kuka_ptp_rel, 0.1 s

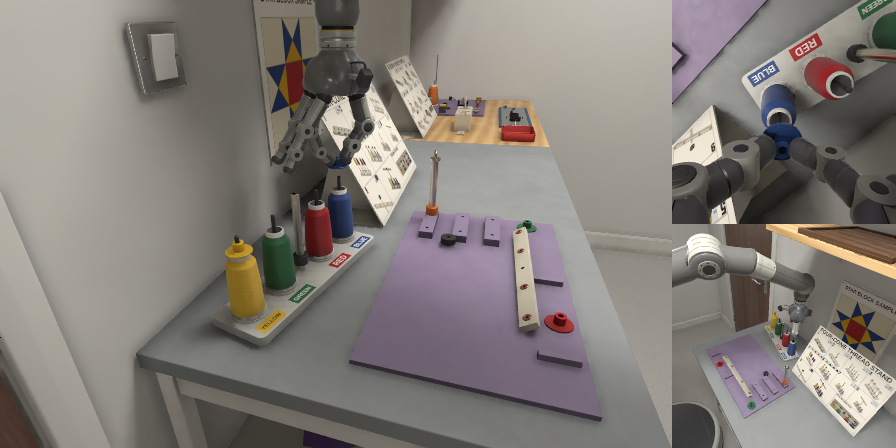R joints 26 64 24 55 -41 75 -71, 773 -176 191, 4 4 -100, 71 70 5, 9, tips 0 -19 175, 30 99 175, 0 14 177, -30 101 174. Torso joints 894. Base. Camera 511 503 404, 33 -83 -44, -94 -35 -4

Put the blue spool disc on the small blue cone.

PTP_REL {A1 -0.04, A2 0.26, A3 -0.04, A4 0.06, A5 0.05, A6 -0.39, A7 0.20}
GRIP(0.0)
